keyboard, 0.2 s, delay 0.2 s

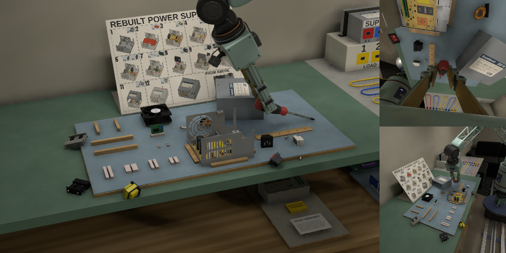R 191 719 1525, 43 90 13, -28 0 96, 32. Base. Camera 816, -2 46 89, 100 3 0

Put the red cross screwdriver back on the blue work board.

> a4 f18 s1 k2 j5 x10
